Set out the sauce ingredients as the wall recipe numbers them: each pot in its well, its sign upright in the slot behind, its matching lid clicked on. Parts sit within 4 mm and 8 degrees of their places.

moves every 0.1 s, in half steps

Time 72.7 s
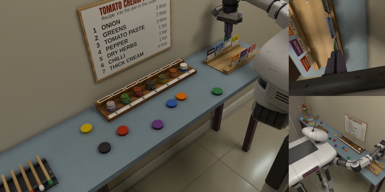C539 R584639529503600495440506580003e631603458

R482418490e483458493
R472428481504500501500
R454446470504500501500
R441464461503500503500
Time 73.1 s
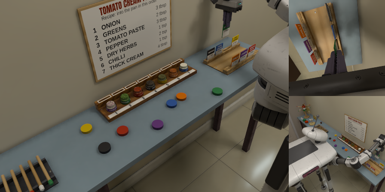C539 R578624525502600498439502580003e628596456

R423486451503500503500e495488496
R414500443505500504500e497490497
R407508439506500505500e496494499
R405510438505500507500e489496504
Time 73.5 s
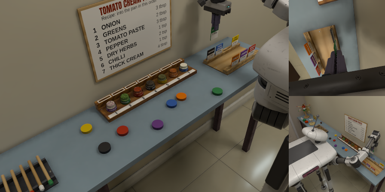C539 R561623514500600502439498580003e627594456

R405510438505500507500e483494507
R405510438505500507500e478492510
R405510438506500505500e472490510
R405510438506500505500e466494515
